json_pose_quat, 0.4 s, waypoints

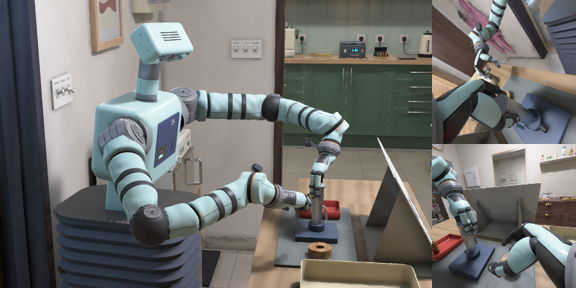R 506 -95 143, -3 77 -64, 100 8 5, 25, tips 13 13 104, 12 65 105, 5 37 62. L 546 53 142, 0 -1 -100, 18 98 -1, 26, tips 18 -19 104, 20 -59 106, 2 -57 105. Camera 726 -1706 729, -26 93 -24, 96 26 -1
{"right": {"position": [0.506, -0.095, 0.143], "rotation": [0.296, -0.605, -0.674, -0.303], "gripper": 0.025, "thumb": [0.013, 0.013, 0.104], "index": [0.012, 0.065, 0.105], "middle": [0.005, 0.037, 0.062]}, "left": {"position": [0.546, 0.053, 0.142], "rotation": [0.002, 0.090, 0.996, -0.003], "gripper": 0.026, "thumb": [0.018, -0.019, 0.104], "index": [0.020, -0.059, 0.106], "middle": [0.002, -0.057, 0.105]}}

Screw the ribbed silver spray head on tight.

{"right": {"thumb": [0.013, 0.014, 0.104], "index": [0.013, 0.066, 0.105], "middle": [0.005, 0.037, 0.061]}, "left": {"position": [0.545, 0.054, 0.142], "rotation": [0.000, 0.158, 0.988, 0.000], "gripper": 0.011, "thumb": [0.014, -0.046, 0.095], "index": [0.017, -0.035, 0.098], "middle": [0.004, -0.048, 0.102]}}
